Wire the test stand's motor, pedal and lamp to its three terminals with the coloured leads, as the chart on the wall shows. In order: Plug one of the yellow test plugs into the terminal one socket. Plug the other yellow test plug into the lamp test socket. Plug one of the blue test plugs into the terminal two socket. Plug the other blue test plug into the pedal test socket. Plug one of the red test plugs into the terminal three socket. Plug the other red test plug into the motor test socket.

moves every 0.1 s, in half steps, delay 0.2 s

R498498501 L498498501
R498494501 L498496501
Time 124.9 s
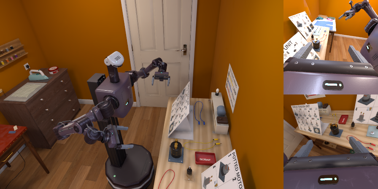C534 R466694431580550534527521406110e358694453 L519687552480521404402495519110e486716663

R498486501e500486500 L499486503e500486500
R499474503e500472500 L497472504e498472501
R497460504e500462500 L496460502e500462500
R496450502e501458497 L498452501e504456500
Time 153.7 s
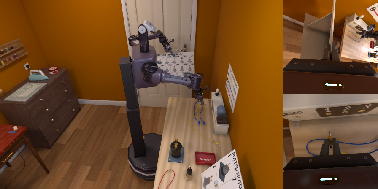C534 R614763576533594493479500402011e574665515 L570701709549574453492450414003e465647712

hold
hold
R516500495
R531500491
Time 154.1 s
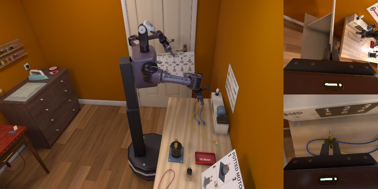C534 R614763576532594492478500402011e574665516 L570701710549574453492450414003e465647712

R537500488
R537500490
R529500491
R522498494
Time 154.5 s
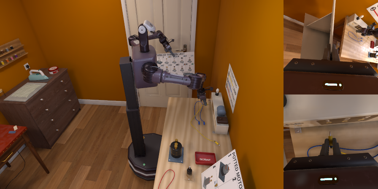C534 R621764574532594492478500402011e574665516 L570701709549574453492450414003e465647712

R516498495
R515498493
R517498492
R521498492
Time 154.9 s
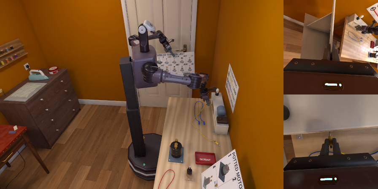C534 R626764573532594493478500402011e575665517 L570701709549574453492450414003e465647712

R525498492
R527498491
hold
hold
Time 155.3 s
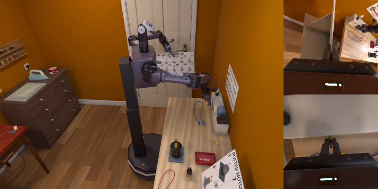C534 R629764572531595493479499402011e575665519 L569701710549574453492450414003e465647712

R506498495
R496498498
R494498499
R494498499
